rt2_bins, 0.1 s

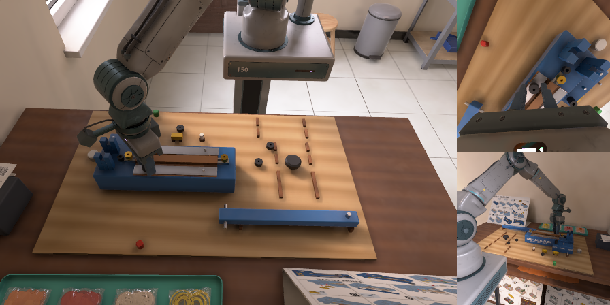R 569 -300 97, 0 0 -100, -76 -65 0, 30. Base. Camera 978 -125 646, -63 2 -77, 0 100 3

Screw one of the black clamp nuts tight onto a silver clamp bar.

0 128 128 128 128 128 171 186 128 128 128
